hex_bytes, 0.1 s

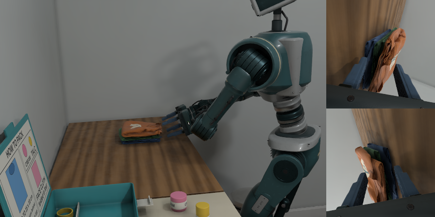R -1 532 1792, -93 35 -14, 35 94 4, 51. L 2 524 1681, -94 34 6, -34 -94 3, 51. Base. Camera 579, -1 24 97, 100 3 0

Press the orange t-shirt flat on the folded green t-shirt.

80180181A80080080089A80380C80F800800800895800800800
